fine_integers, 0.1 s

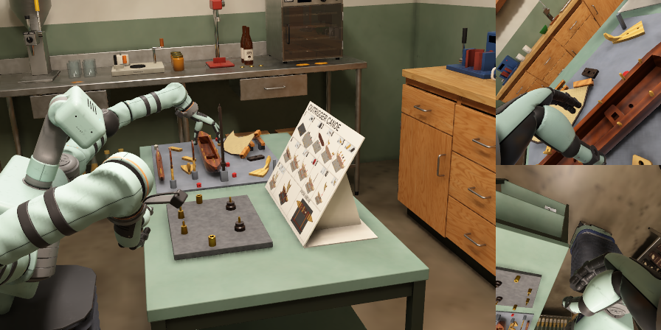R 403 -384 233, 31 93 -20, -43 -5 -90, 20, tips 13 23 105, 20 55 105, 5 56 105. L 625 635 73, 0 0 -100, -100 0 0, 72, tips 12 3 105, 20 -81 106, 5 -82 106. Base. Camera 430 -1281 626, 17 93 -32, 98 -19 -5
40335,-38433,23282,-16609,6248,548,2003,1260,2291,10471,1988,5525,10540,521,5584,10544,62532,63527,7276,22203,-22226,-10,7211,1235,311,10464,2044,-8123,10593,504,-8198,10567,0,0,0

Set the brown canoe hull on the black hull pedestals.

40349,-38418,23277,-16604,6246,549,2010,1274,2288,10476,1985,5521,10541,520,5596,10550,62511,63434,7292,22196,-22225,-8,7215,1239,303,10467,2041,-8138,10591,500,-8213,10567,4,-4,0
